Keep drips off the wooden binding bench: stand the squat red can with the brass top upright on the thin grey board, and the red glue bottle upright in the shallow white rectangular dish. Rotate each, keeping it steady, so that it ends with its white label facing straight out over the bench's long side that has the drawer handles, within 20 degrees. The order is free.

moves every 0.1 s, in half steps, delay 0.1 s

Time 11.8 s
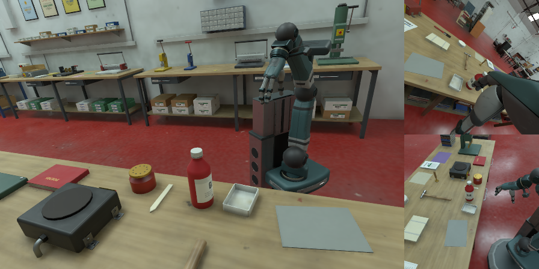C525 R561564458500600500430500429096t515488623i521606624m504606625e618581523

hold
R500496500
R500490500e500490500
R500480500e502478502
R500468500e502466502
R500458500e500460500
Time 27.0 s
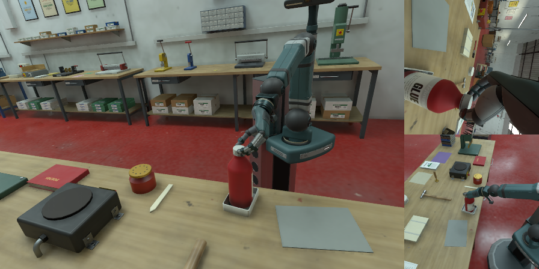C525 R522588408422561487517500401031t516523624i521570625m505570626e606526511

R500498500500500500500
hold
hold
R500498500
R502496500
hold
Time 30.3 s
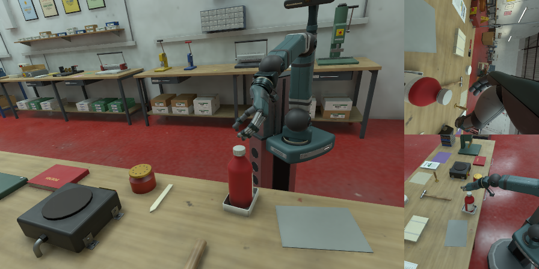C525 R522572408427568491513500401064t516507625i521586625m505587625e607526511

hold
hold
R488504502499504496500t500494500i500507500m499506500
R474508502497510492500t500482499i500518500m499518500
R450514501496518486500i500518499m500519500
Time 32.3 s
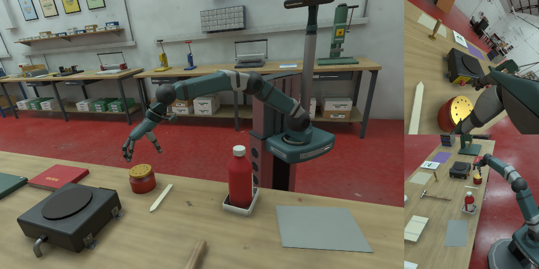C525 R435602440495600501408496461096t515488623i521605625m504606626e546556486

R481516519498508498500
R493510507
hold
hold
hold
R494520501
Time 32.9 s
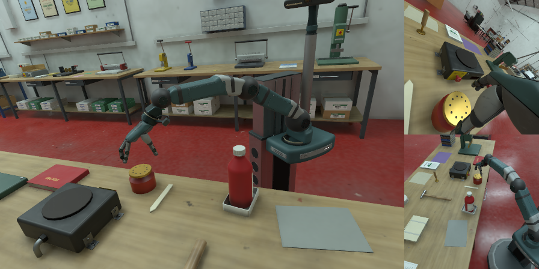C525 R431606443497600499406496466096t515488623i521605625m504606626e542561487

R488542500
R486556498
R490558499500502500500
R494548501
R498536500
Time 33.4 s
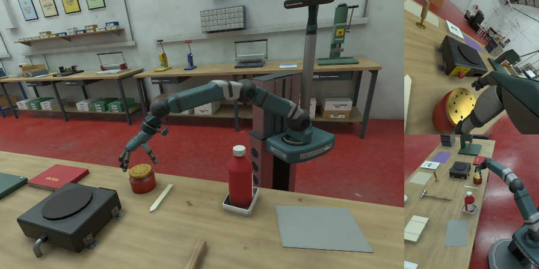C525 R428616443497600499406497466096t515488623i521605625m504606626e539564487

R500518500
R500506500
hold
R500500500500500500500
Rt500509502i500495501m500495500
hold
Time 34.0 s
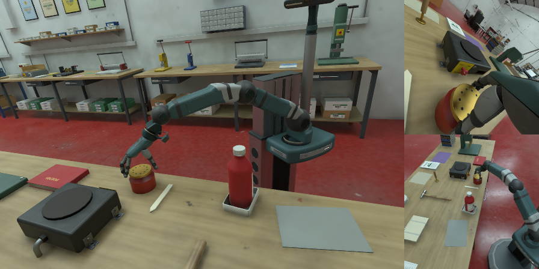C525 R428621443497600499406497467096t515488623i521605625m504606626e539565487

Rt500508501
Rt500505500i500503499m500495500
Rt500499500
Rm500495500
Rm500495500
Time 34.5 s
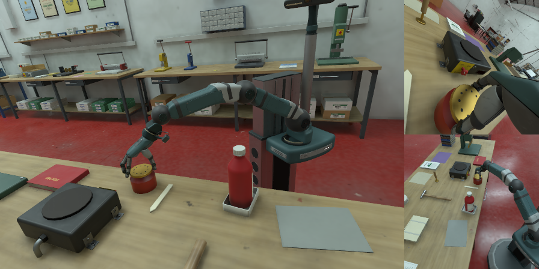C525 R428621443497600499406496467091t516494624i521601626m505599625e539565487

Rm500495500
Rm500495500
Rt500502500m499500500
Rt500513502i500495501m500497500
Rt500525503i499488503m500493500
Rt500532502i499483503m500489500
Rm500490499
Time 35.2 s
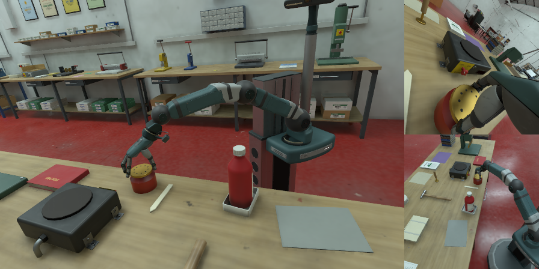C525 R428621443497600499406497466086t516495625i521598627m504594625e539565487

Rt500531501m500488499
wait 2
R500486500
R500470500
R501446496
R507434491500498502500
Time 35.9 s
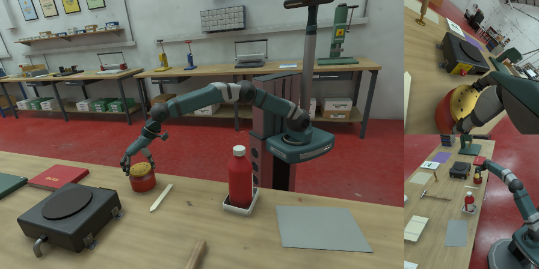C525 R428618443497600499406497467084t515497625i521597627m504594625e539565487

R515436476500496500500
R522450458500492500500
R535472436500488500500
R547488418500486500500
R557494407500484500500
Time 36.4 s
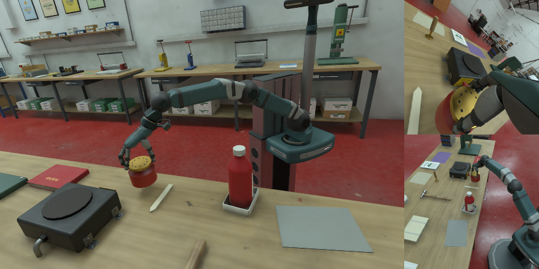C525 R434607432497600499408497460083t515498625i521596627m503595625e541564483

R562496402500484500500
R569494403498482500500t500528500m502486499
R575494406500482500500
R580494411500482500500
R583494415500482500500
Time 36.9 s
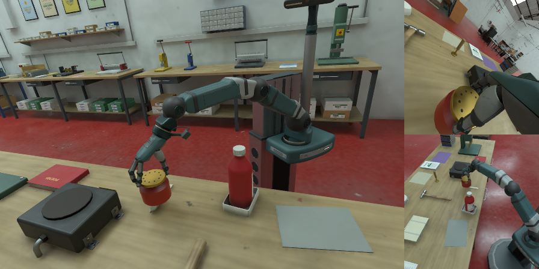C525 R451607406497600498416497446083t515498625i522596627m504595626e548560475

R589496418500482500500
R594494422498482500500
R597494429500482500500
R600494435500482500500
R602496440500484498500
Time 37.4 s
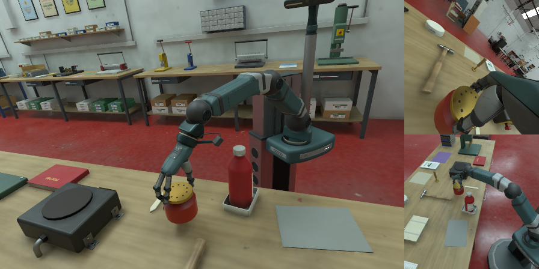C525 R475607386497600498427496432083t515498625i522596627m504595626e559553469

R605494446500484498500
R608494454500482500500
R611494459500482500500
R614494467500482500500
R615494473500482500500
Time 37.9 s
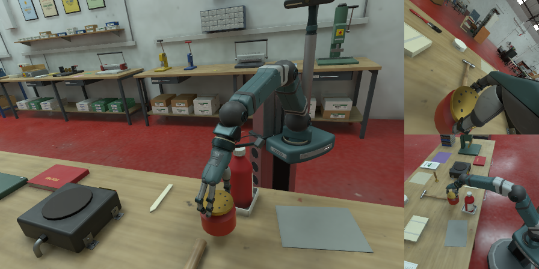C525 R503607373498600497439496421083t515498625i522596627m504595626e572546469

R614494481500482500500
R615496487500482498500
R616496493500482498500
R615494499500482498500
R614494505500482500500
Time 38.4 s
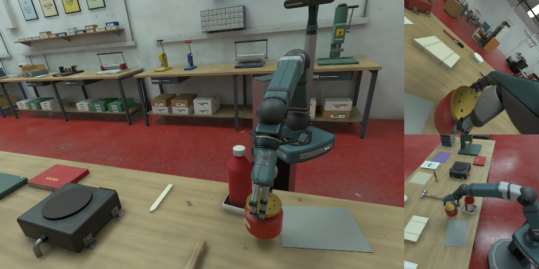C525 R534607369498600497453496412083t515498625i522596627m504595626e585538473

R613496512500482500500
R610494516502484498500
R602494521502484498500
R586496520500486500500
R567500518500488500500
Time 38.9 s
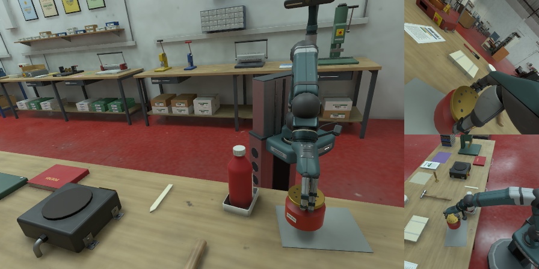C525 R562607373498600496467496406083t515498625i522596627m504595626e596532483

R546514513
R527530508502496498500
R514534502
R504526499
R500514502
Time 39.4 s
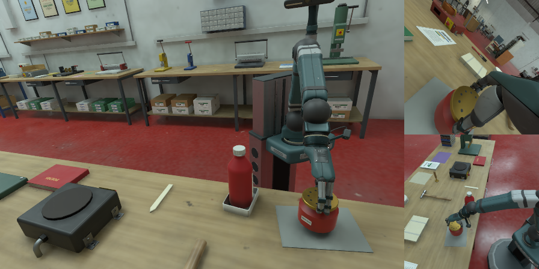C525 R571614375499600497472497404083t515498625i522596627m504595626e599531485

hold
hold
hold
R500494500
Ri498487501
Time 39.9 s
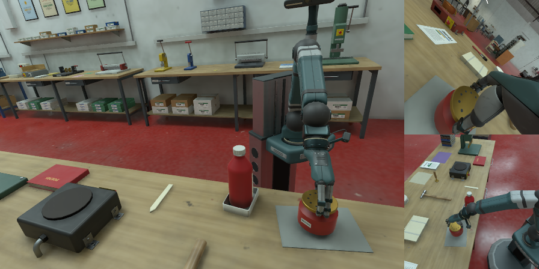C525 R571615375499600497472497404083t515498625i522596627m504595626e598531485

R500494502
R500492502
hold
hold
hold
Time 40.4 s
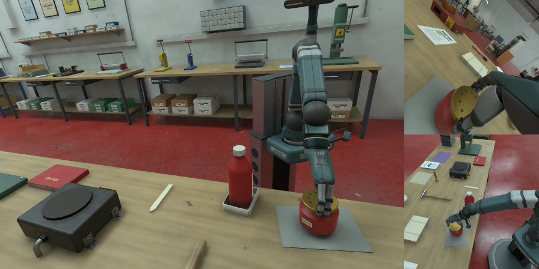C525 R571615375499600497472497404082t515498625i521596627m504595626e599531485

R500506500
R500516500
R500518502
R500510502
R500502502
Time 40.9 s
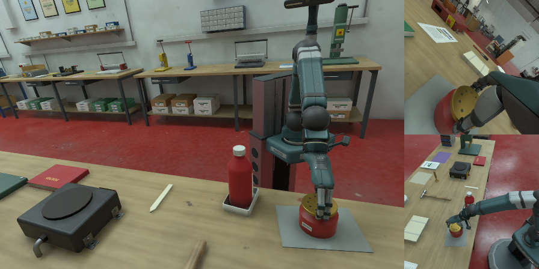C525 R571619375499600497472497404082t515498625i521596627m504595626e598531484

R500498500
hold
hold
R496498501497514490500t499525501i498490502
R494498503491528481500t499523501i498492502m502487500
R495498505486542472500t499521501
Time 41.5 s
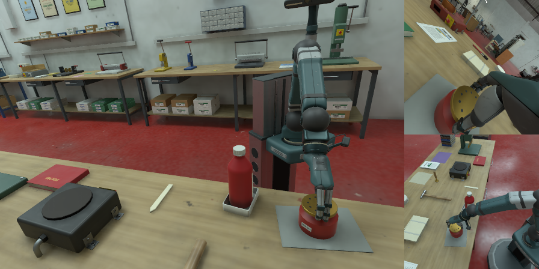C525 R571619375502600496468496405083t515498625i521596627m504595625e598531483

R495498507483550464500t499519501i498492501m502488500
R495500509476552461500
R495502509472550462500t501518501i498493501
R497502508473540468500t503518502i498495501m500488500
R497504507476530475500
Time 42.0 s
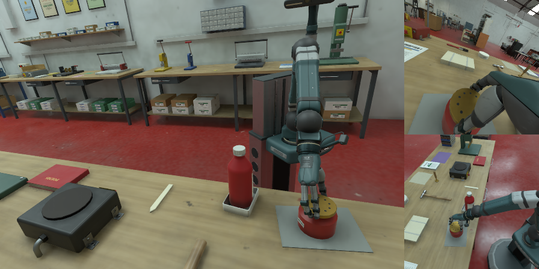C525 R570619376525592470430495428083t512497625i521595627m506595626e599530488

R499502504486516486500t505519502
Rt505518502
R500500502502502498500
hold
R500496500500500500500
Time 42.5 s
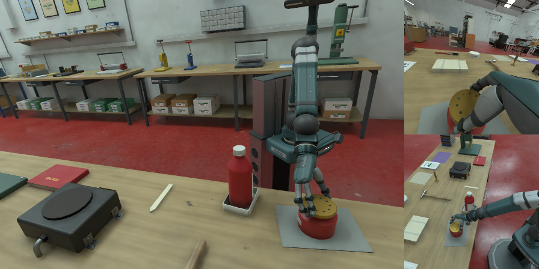C525 R570619376529584455421495439083t514497625i521595627m505595626e599529489

hold
hold
hold
R500496502500500500500
hold
hold
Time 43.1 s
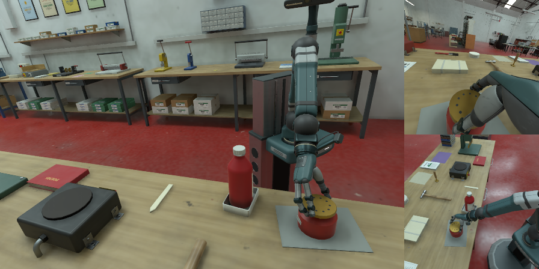C525 R570619376529584455421494439083t515498625i521595627m505595626e599529490

hold
Rt503517502i499497501m500489500
R502504500504500499500t501508501i499499500m500495500
R504506499506498499500t500499500i500501500m501500500
R504504499506496501500t499497500i500501500m500502500
R502502500506496501500t500496499m500504500
R502500500506496501500t500494499i500502500m499509500
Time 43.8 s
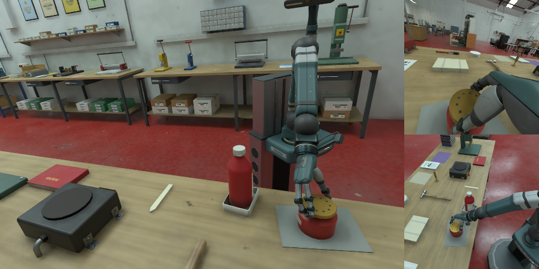C525 R570619376529586457422495438087t515495625i521598627m505597626e599530489

R502500498507496503500t500494498i500505498m499509499
R502500498505494503500i501508498
R502500498507492507500m500502499
R500502498517478518500
R500506498527462530500i500501500
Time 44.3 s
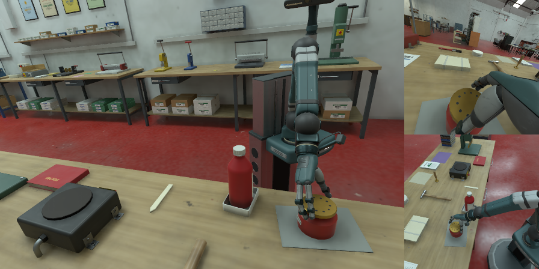C525 R570619376528589464426496433096t515489623i521605624m504607625e599530488

R503504495530444542500
R507500493529432548500
R509498495524426553500
R510500499516424556500
R510502501507426560500
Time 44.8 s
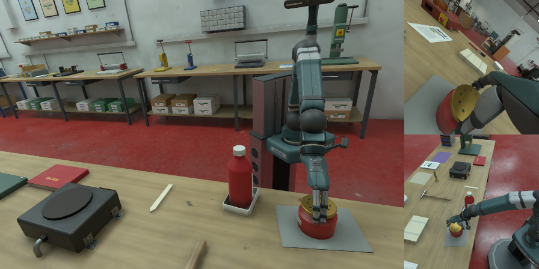C525 R570621376499600496471496404096t515488623i521606624m504606625e598531483

R510506503499428561500
R509506505492440556500
R507506505489454548500
R505504503492474527500
hold
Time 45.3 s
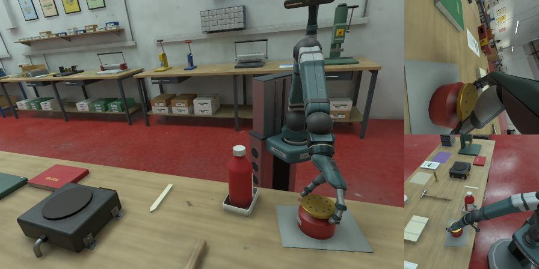C525 R571621376454587481532496405096t515488623i521606624m504606625e600530486

R500500500500498502500
hold
hold
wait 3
R502502500
hold
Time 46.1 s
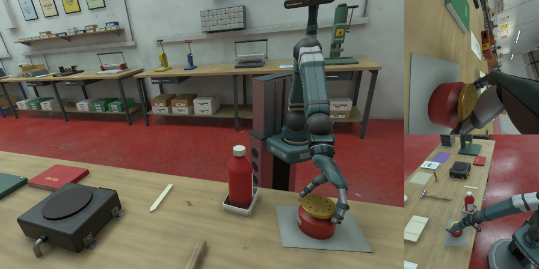C525 R571621376451584478536497407096t515488623i521606624m504606625e600530487

hold
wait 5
R498500498t500510501i500495501m500494500
R495500497
Rt500509501i500493501m500494500
Rt500502500i500494500m500494500
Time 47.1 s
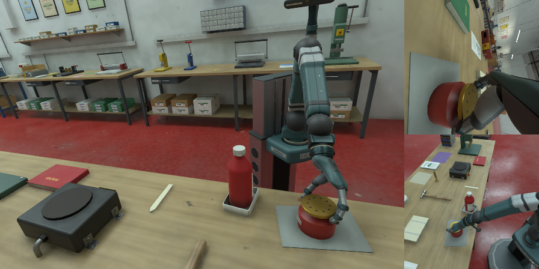C525 R570622376451584478536497407091t515495624i521601625m504601625e600530486

Ri500495500m500494500
R500500498i500495500m500494501
Ri500501500m500494500
Rt499505501i500499500m500499500
Rt499513502i500494501m500498500
R500500500500502498500t500521501i499488501m500495500
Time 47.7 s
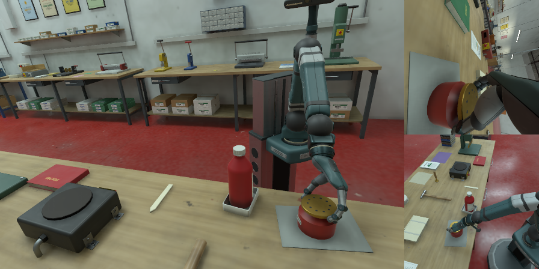C525 R570622376451584478536497407085t516495624i521596625m504595625e600530486

R500498498504510487500t500525501i499486501m500492500
R497496496507520477500i499486501
R495494495508530469500
R493494497507540463500t501522501
R493492497504546459500
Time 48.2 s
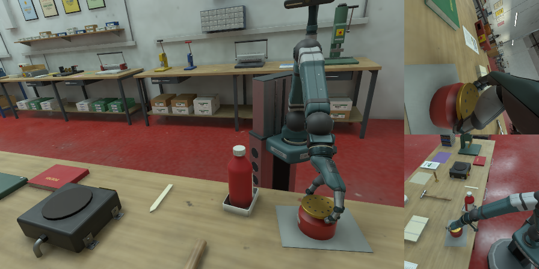C525 R570622375465593490518496402082t515498624i522595625m504595625e599531484

R494492499502548459500
R494494499498550460500
R494494501494550460500
R496494503489550463500
R496494503485552464500
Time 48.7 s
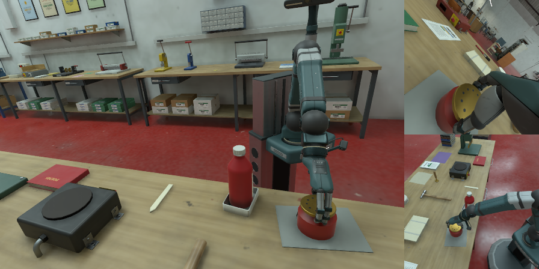C525 R570621375499600497471497404081t515498624i522595625m504594625e598532482

R495496505483550464500t503522501
R495498505479548465500
R497498507473546468500
R497498508471544468500i499485501m500495500
R497500508474536474500
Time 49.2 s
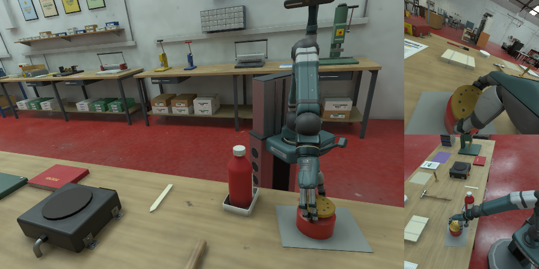C525 R570621375524593472431496427079t515499625i521596625m504592625e598531486

R497500507477526479500
R499500504486514490500
R500500502495504497500
hold
hold
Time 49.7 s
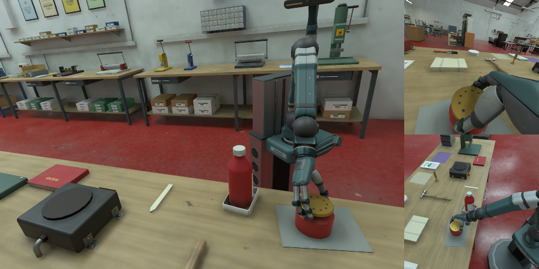C525 R569621376530584455420497440079t515500625i521596625m503591625e598530488

R500498500502498502500t503516501i499488501m501498500
R500498500503496504500t501505500i500496500m500499500
R500498500503496504500t500499500i500501500m500501500
R500496500505496503500t499497500i500503500m500503500
R500498500505496503500t499495500i500505500m500505500
R500498500503496504500t500490499i500506500m501516500
